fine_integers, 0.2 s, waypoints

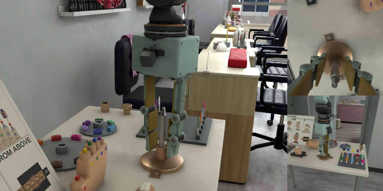R 661 -100 903, 0 0 -100, 92 -38 0, 44. Camera 515 586 1215, 26 -93 -28, -96 -27 2
66147,-9961,90260,-26086,-17480,-1,4394

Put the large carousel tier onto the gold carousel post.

66145,-9941,94484,-26090,-17480,-3,4394
